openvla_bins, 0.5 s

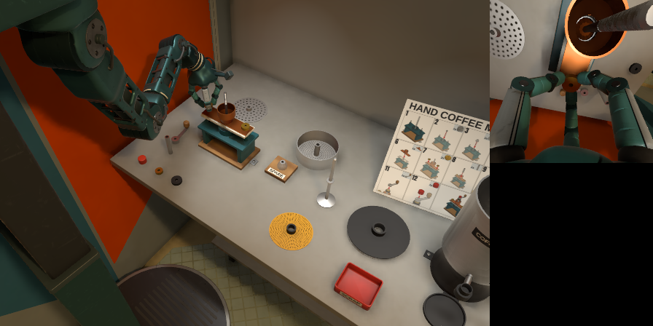R -119 -191 1314, 10 70 70, -76 51 -40, 21, tips 0 -19 152, 16 9 152, -16 9 152. Base. Camera 1774, -2 -66 -75

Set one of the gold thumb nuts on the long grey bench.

103 148 91 130 142 142 11 128 128 128 129 128 129 128 128 128 128 128 128
